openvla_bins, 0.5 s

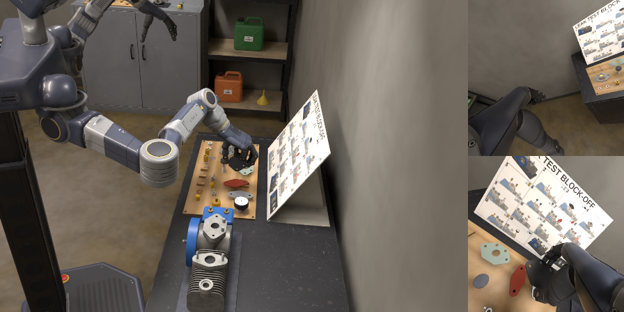R 14 16 1390, -4 84 55, 100 7 -4, 54, tips 15 11 124, 24 80 125, 6 80 126, -10 41 59, -21 41 53. L -281 -437 1618, -4 84 54, -95 14 -29, 96, tips 15 12 123, 21 -106 124, 4 -106 125, -13 -107 122, -28 -104 102. Base. Camera 887, 4 -84 -55

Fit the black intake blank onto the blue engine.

111 159 41 128 128 128 104 129 128 129 128 128 128 128 128 128 128 128 128 128 128 128 128 128 128 128 128 128 255 128 128 128 128 128 128 128 128 128 128 128 128 128 128 128 128 128 128
